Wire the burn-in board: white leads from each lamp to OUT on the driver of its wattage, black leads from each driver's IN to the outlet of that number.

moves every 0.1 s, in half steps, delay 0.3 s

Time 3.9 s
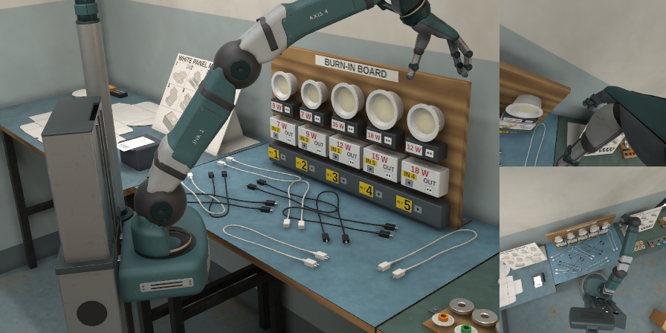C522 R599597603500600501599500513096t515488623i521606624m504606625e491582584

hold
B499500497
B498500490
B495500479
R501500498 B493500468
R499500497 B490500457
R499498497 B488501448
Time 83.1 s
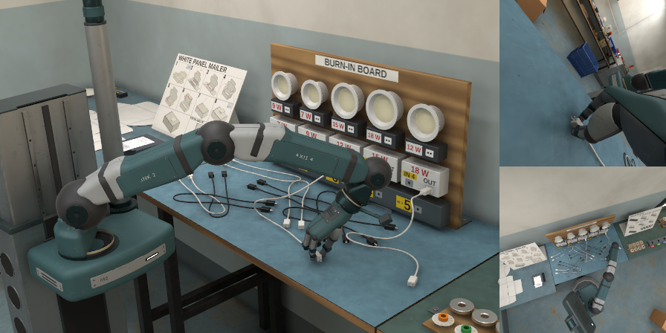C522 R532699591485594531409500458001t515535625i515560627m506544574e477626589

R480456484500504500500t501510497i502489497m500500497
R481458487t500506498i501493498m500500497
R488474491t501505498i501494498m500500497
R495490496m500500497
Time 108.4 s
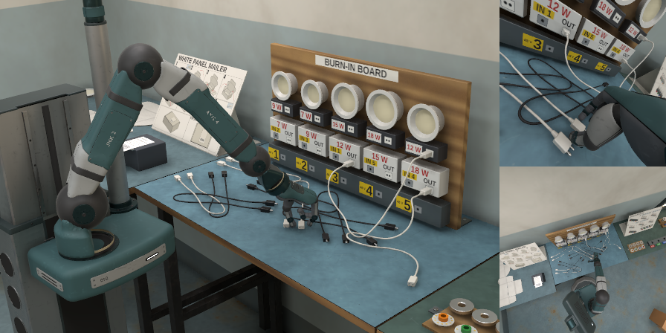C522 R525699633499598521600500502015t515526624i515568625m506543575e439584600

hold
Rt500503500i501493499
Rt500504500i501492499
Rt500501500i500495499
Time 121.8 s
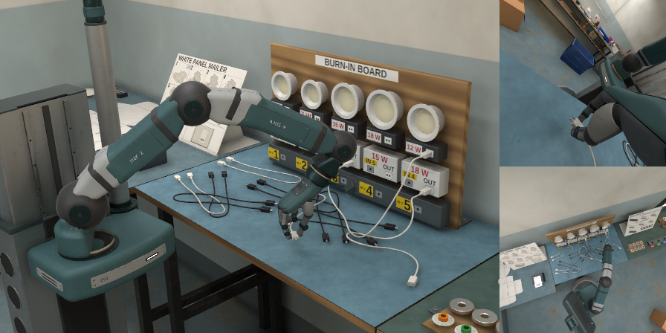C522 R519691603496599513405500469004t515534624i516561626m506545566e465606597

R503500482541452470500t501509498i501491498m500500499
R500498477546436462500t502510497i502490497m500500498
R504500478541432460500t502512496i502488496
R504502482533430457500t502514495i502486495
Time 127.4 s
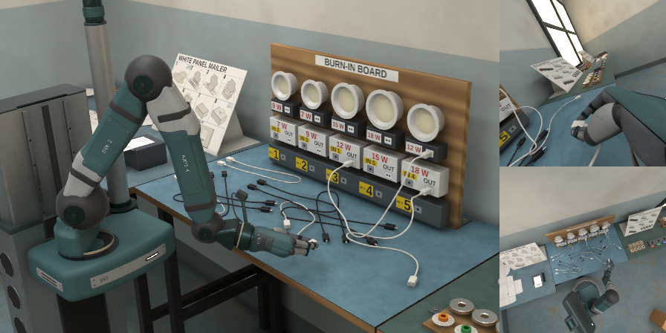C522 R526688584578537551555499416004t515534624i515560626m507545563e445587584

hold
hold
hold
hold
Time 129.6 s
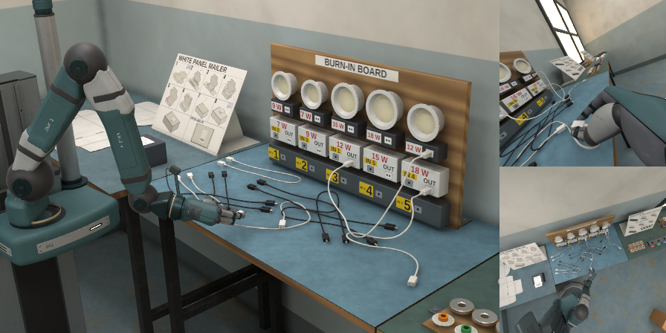C522 R484688627578537550555499416004t515534624i515560626m507545563e403587626

hold
hold
hold
hold
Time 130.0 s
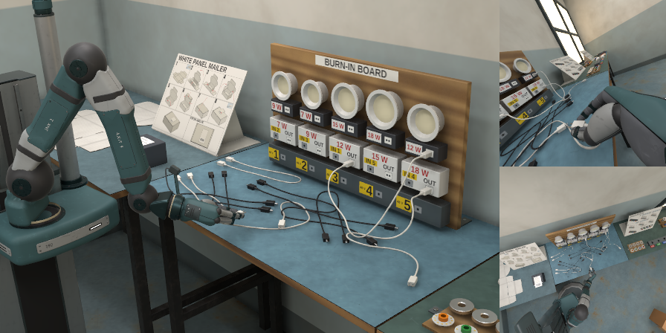C522 R484688627578537551555499416004t515534624i515560626m507545563e402587626

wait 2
R543468505499498502500
R586438509497494503500
R610422513495494502500t502511497
R610426513496494505500t502513496i502488496
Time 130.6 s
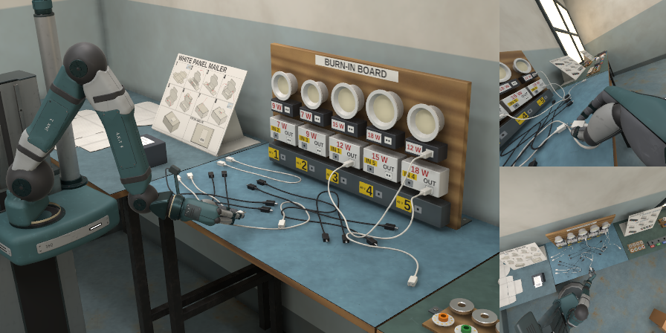C522 R484688627578537551555499416004t515534624i515560626m507545563e402587626

R615428513496494505500t502515496i502487496
R617432513497494503500t502516495i503485495
R618440514495494502500t502518494i503483494
R621444513495494502500t502519493i503480493
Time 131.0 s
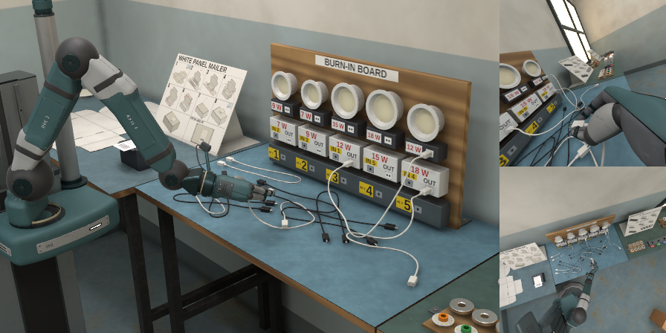C522 R506673630575540553558499419003t515534624i515560626m507545563e397584628

R624450512494496504500
R627458513496496505500
R629466514495496502500
R629478514495496502500
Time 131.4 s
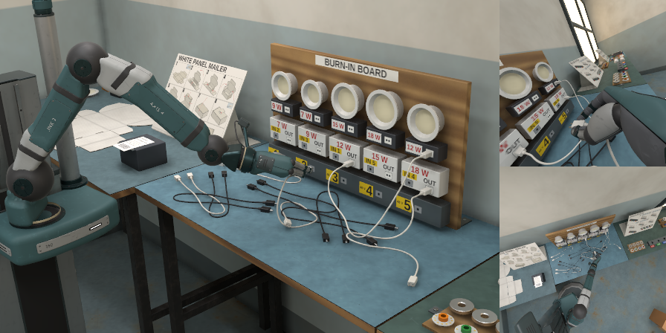C522 R531661634572543555562497421003t515535624i515560626m507545563e403588629

R626500511495496502500
R616528509497496503500
R585564508
R550588508
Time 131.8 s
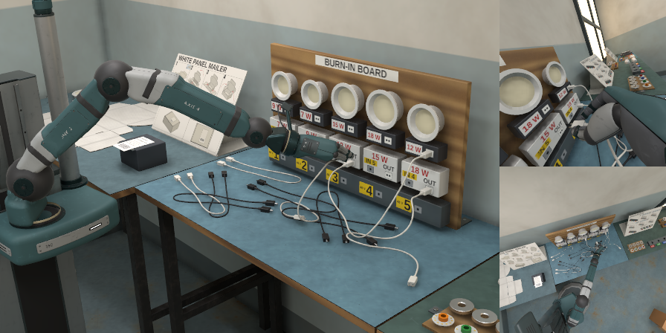C522 R554655637568547556564497424002t515535624i515560626m507545563e417599630

R527584508499498497500
R522566510
R521536512501498498500t502513496i502486495
R519516513t502509497i502491497m500500499
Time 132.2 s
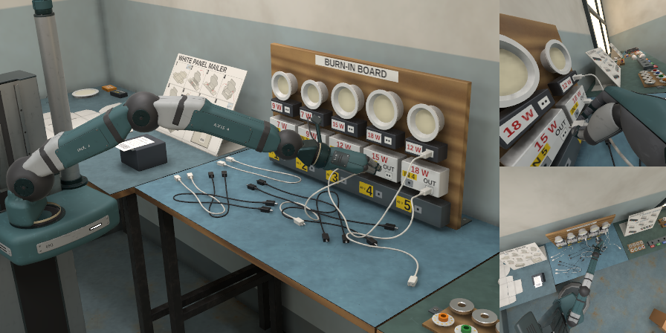C522 R572668640566549556566497425002t515535624i515560626m507545563e432619631

R512502509
Rt501509497
Ri501490497
hold
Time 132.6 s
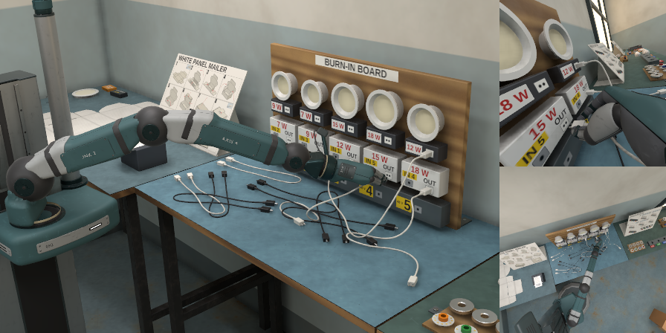C522 R576675643566549557567496426003t516535624i516561626m507545563e436629632

hold
hold
hold
hold
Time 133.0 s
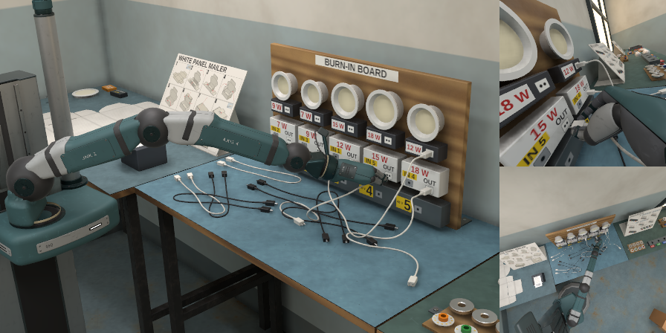C522 R577675643566549557567496426003t516535624i516561626m507545562e437630632

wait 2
R504500501
R509500503502500501500
R509500505
R507498505
R503498503
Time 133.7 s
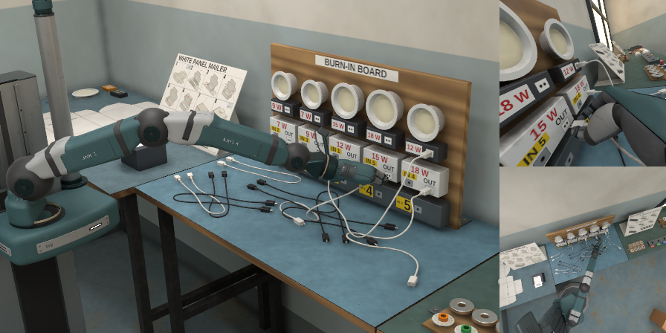C522 R577675643566549557567496426003t516535624i515561626m507545562e437630632

R503500503
R503500503
R503500503
R505500504
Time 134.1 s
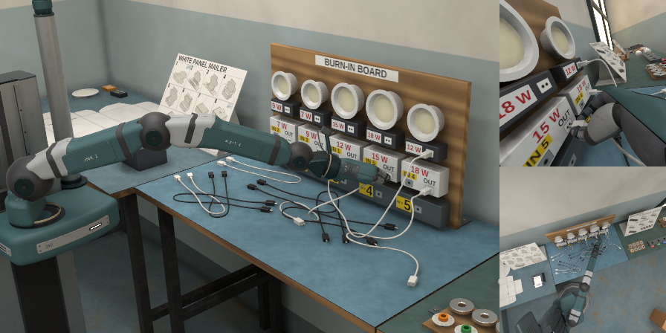C522 R578675644566548558567497426003t516535624i515561626m507545562e438633632

hold
R503500503t501511497i502488497
R501500503500500500500t502513496i502487496
Rt502515495i503485495
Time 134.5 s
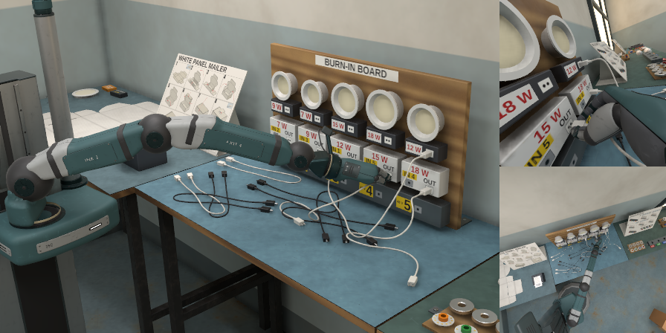C522 R579675645566548558567497426003t515535624i515561626m507545562e438634633

Rt502516495i503483494m500500501
Rt502518494i503481493
Rt503519493
hold
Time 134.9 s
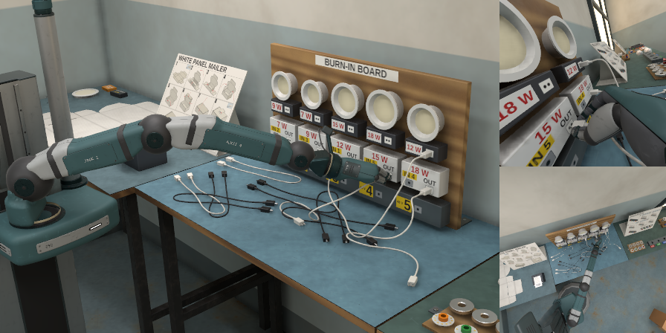C522 R579675645566548558567497426003t515535624i516560626m507545562e438634633

hold
R500502504t504526489i505473488
R501504509t504530486i506470485
R500504511i506469485
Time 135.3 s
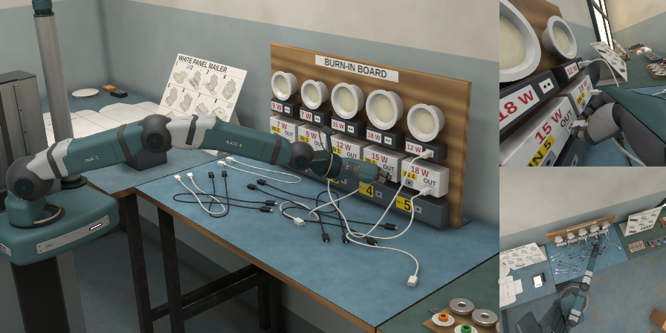C522 R579675645566548558567497426002t515535624i515560626m507545563e438634633

R500502513500498500500
R501502513
R501502513
R501504515
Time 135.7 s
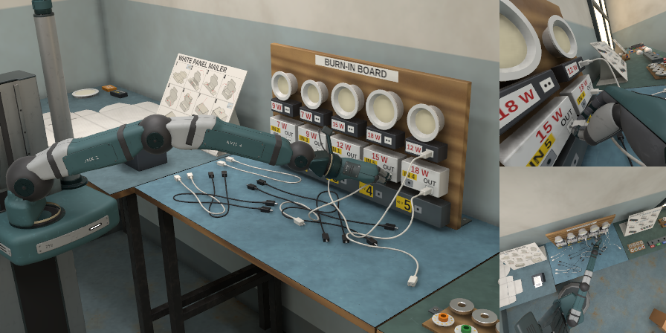C522 R579675645566548558567497426001t515536624i516560626m507545563e438634633

hold
R501502515
hold
hold
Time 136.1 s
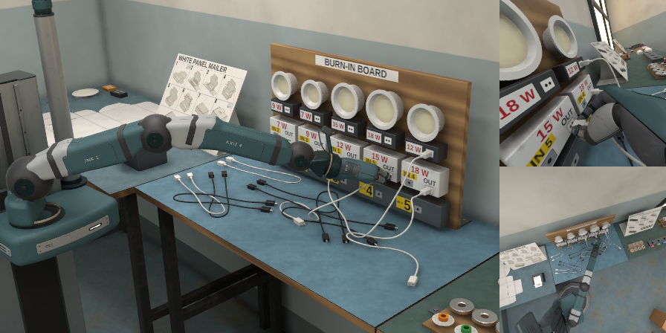C522 R579675645565548558568497426001t515537623i515561626m507545563e438634633

hold
hold
R502504522500498500500
R505506527500496500500
R507506528
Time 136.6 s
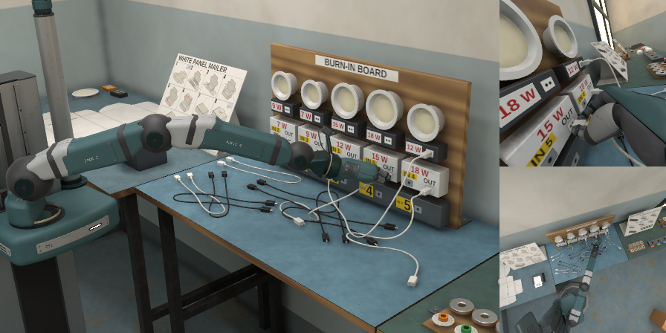C522 R579675646565548558568497426001t515537623i515561626m507545563e438634633

R506506524t504526488i507466484
R506504524
R507504528
R507506528
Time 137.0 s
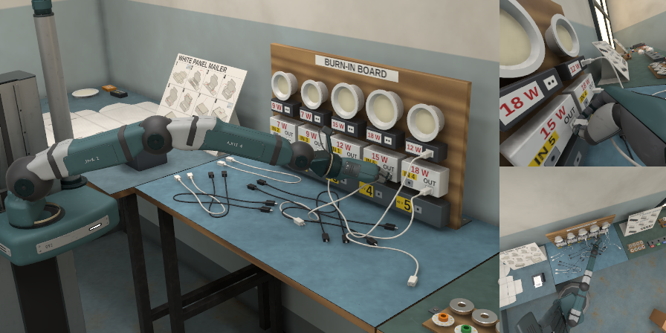C522 R579675647565548559568497427000t515538623i515562626m507545563e438635634

R507506526
R507506528
R508506531
hold
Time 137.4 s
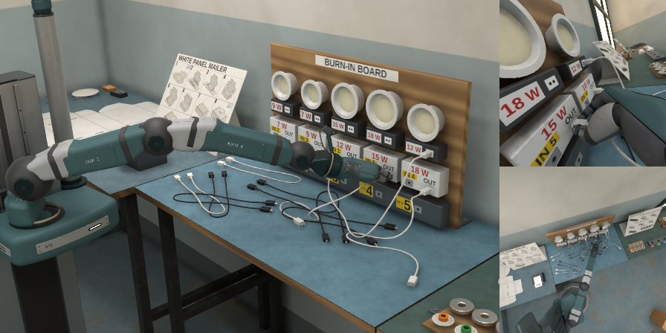C522 R580675647565548559568497427001t515538623i515563626m507545563e439637634

hold
hold
hold
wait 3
R505506532
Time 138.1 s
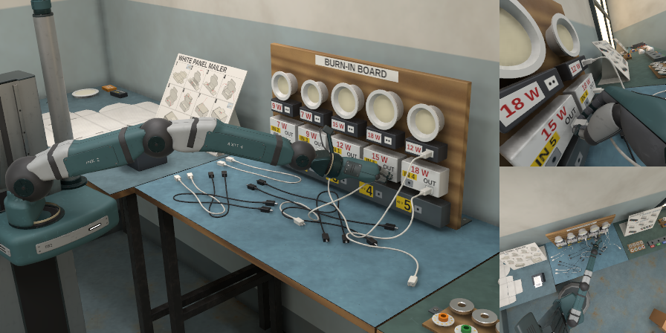C522 R580675647565548559568498427001t515538623i515562626m507545563e439637634

R505506532498496499500
R503506531
hold
R505506532
R505508532
R508506531
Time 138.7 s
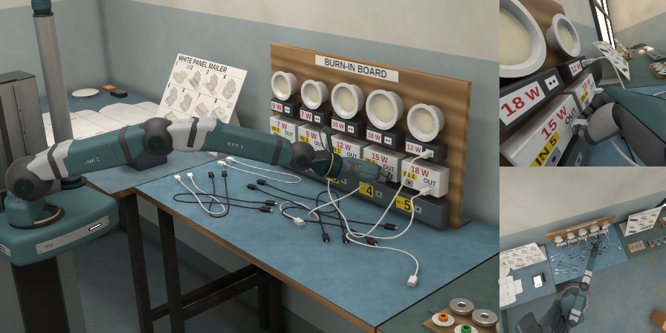C522 R580675647565548559568497427001t515538623i515562626m507545563e439637634

hold
R507504533
R506504534
R506506536
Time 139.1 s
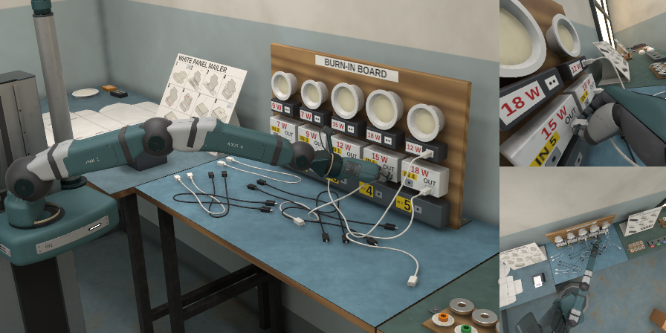C522 R580675647565548559568497427001t515538623i515562626m507545563e439637634

R504506536500496500500
R506508536
R506508534
R506508536
hold
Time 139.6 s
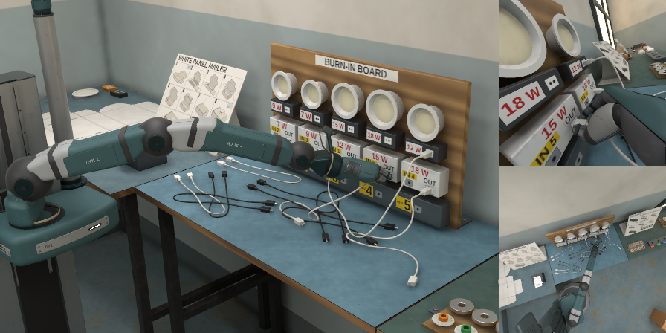C522 R580675647565548559568497427001t515538623i515563626m507545563e439637634

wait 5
R505506532t501514495i503481494
R505506525t499500500i500499500
R503504520500498500500t500498500i500502500
R503502516t500496500i499504500
R504502508500500500500t500491500i500507499m500500502
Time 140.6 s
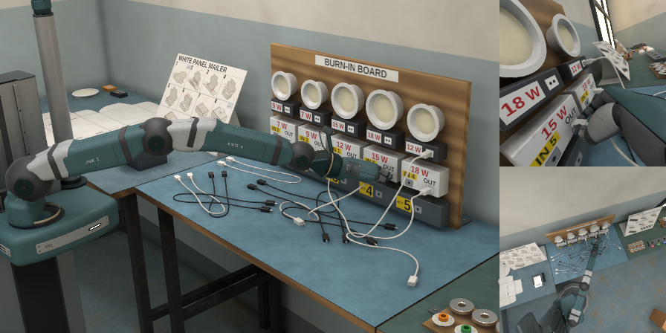C522 R580675647565548559568497427001t515538623i515563626m507545563e439637634

R503500503t500491501i500505499m500498506
R499498497m500499504
R492494493500500500500m500498505
R488490487500502500500t500498500i500501500m500498504
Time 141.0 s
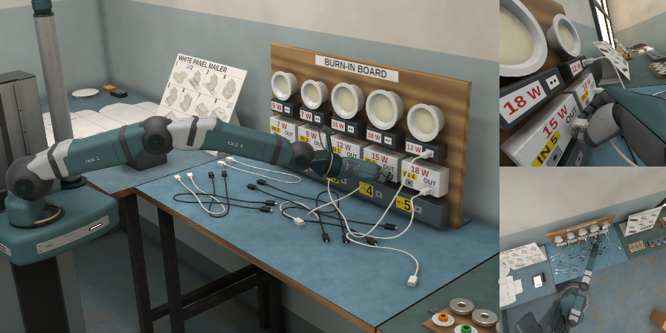C522 R580675647565548559568497427009t515531623i515566625m507545564e438636634

R481486489t500499500i500498500
R468484501m500500502
R453480517499498502500m500501502
R445476529499496502500
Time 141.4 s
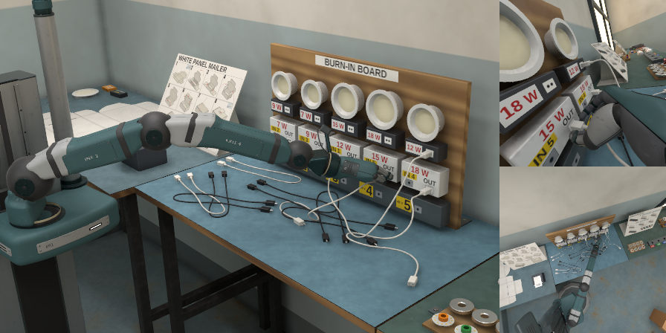C522 R578674645566548558567497426014t515527624i515570625m507542571e438633633

R439474531499494502500
R427460513491494507500m499501502
R411446488479492516500
R393450471466488524500
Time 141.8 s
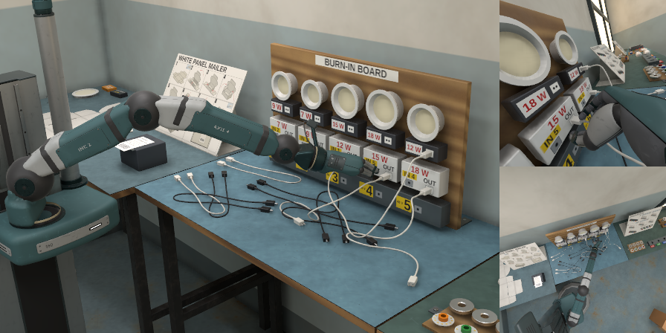C522 R569670648565548559569497427014t515526624i515568625m507543573e432620634

R380468466459484530500
R375490464456480533500
R373504463458476533500
R375524464460476534500
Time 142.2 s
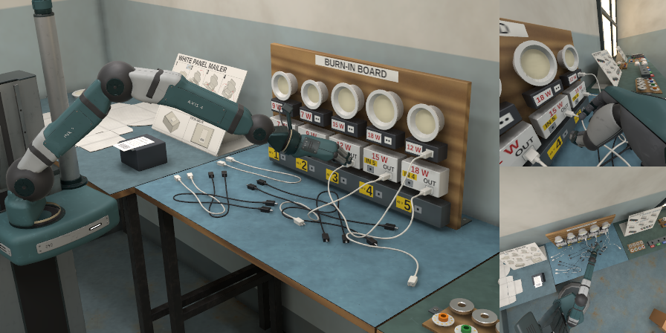C522 R549662645555564553574493433014t515526624i515568625m506543574e419601633

R380540466463474535500
R385554466466474534500
R395558467471474532500
R433540479482482521500
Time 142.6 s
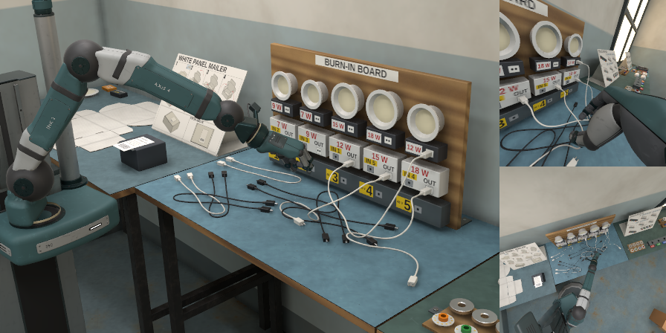C522 R522665637532587538585492447014t515526624i515568625m506543574e402587631

R474516490
hold
hold
hold
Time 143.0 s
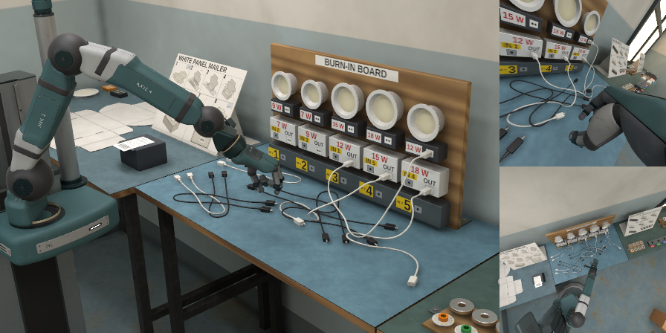C522 R504674631512596526592499461014t515526624i515568625m506543574e393582629

hold
B502500500
R500500500 B508500500
B518500500
B529500500
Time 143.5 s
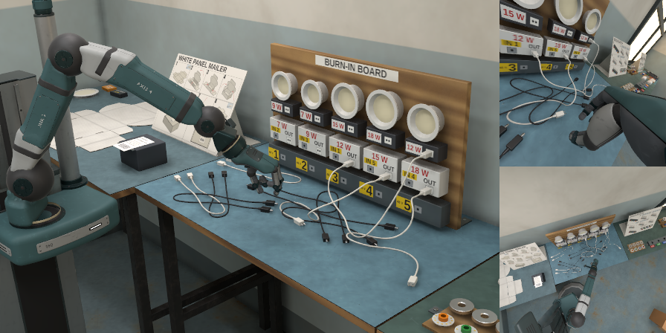C522 R504674631511596525592500461014t515526624i515568625m506543574e393582629

B538500499
B546500499
B554500499
B561500499
